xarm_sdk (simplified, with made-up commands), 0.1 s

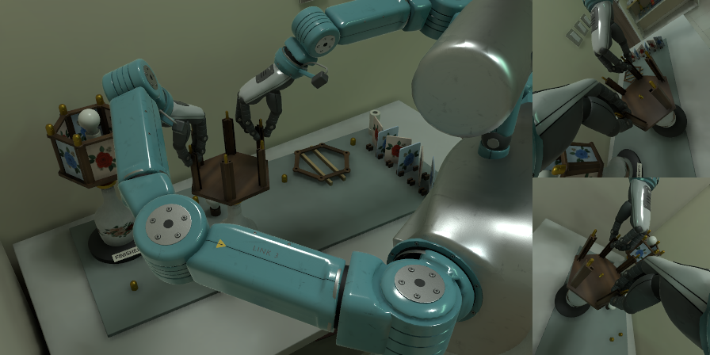R 540 -65 315, 2 1 -100, 78 63 2, 6, tips 15 35 124, 24 54 125, 7 58 125. L 594 75 316, 2 0 -100, -15 99 0, 6, tips 16 -35 124, 24 -54 125, 7 -58 125. Base. Camera -67 679 927, 50 -62 -60, -80 -60 -5
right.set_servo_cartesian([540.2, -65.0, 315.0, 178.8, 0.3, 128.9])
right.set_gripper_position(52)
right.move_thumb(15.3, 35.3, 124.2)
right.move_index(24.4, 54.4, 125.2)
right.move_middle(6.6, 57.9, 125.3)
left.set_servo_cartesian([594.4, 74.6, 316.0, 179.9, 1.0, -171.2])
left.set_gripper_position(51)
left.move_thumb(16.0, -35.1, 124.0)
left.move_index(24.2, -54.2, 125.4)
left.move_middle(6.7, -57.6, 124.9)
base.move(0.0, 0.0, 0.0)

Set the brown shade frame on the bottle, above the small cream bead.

right.set_servo_cartesian([540.1, -65.1, 315.2, 178.8, 0.3, 128.9])
right.set_gripper_position(73)
right.move_thumb(15.2, 33.9, 124.3)
right.move_index(24.5, 55.7, 125.4)
right.move_middle(6.3, 59.3, 125.4)
left.set_servo_cartesian([594.2, 74.4, 316.1, 179.9, 1.0, -171.3])
left.set_gripper_position(72)
left.move_thumb(15.8, -33.7, 124.1)
left.move_index(23.8, -55.6, 125.2)
left.move_middle(6.4, -58.8, 124.9)
base.move(0.0, -0.1, 0.0)
